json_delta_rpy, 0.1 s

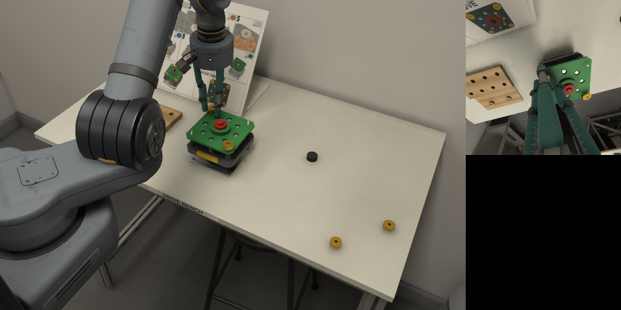R 605 20 108, 0 0 -100, 45 -89 0, 31. Base. Camera -146 -461 781, 63 36 -69, 49 -87 0

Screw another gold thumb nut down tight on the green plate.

{"arm": {"rotation": {"roll": 0.0, "pitch": 0.0, "yaw": 12.5}}}
